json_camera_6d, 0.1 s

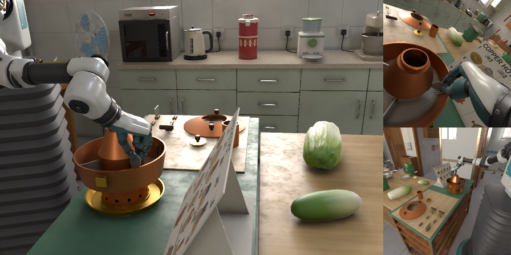R -140 69 953, 2 88 47, 86 -26 44, 0, tips 15 39 124, 23 52 125, 6 53 125, -10 43 56, -22 42 51. Base. Camera 567, -4 -93 -36
{"arm": {"position": [-0.140, 0.069, 0.953], "rotation": [-0.507, -0.397, 0.765, 0.861, -0.256, 0.439], "gripper": 0.000, "thumb": [0.015, 0.039, 0.124], "index": [0.023, 0.052, 0.125], "middle": [0.006, 0.053, 0.125], "ring": [-0.010, 0.043, 0.056], "little": [-0.022, 0.042, 0.051]}, "base": [0.000, 0.000, 0.000]}

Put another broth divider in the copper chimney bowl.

{"arm": {"position": [-0.141, 0.074, 0.957], "rotation": [-0.508, -0.359, 0.783, 0.860, -0.261, 0.439], "gripper": 0.000, "thumb": [0.017, 0.055, 0.119], "index": [0.022, 0.043, 0.122], "middle": [0.005, 0.047, 0.122], "ring": [-0.010, 0.043, 0.056], "little": [-0.021, 0.042, 0.051]}, "base": [0.000, 0.000, 0.000]}
